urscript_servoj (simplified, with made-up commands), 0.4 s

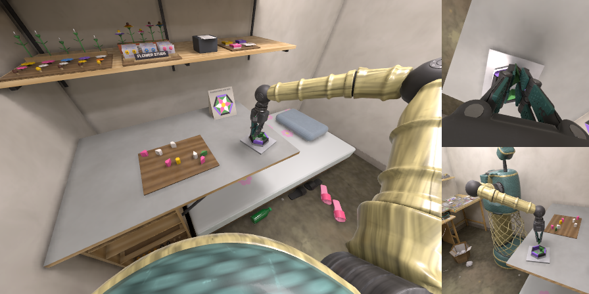R joints 121 49 45 99 -72 -67 -84, 765 -339 113, 1 1 -100, 84 54 1, 12. Torso joints 581. Base. Head -10 44. Camera 131 -16 653, 71 -13 -70, -18 -98 0
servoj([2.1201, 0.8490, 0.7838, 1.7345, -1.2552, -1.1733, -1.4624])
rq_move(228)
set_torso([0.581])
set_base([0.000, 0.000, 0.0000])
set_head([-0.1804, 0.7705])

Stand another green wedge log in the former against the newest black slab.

servoj([2.1176, 0.9118, 0.7624, 1.6885, -1.2743, -1.1916, -1.5327])
rq_move(236)
set_base([0.000, 0.000, 0.0001])
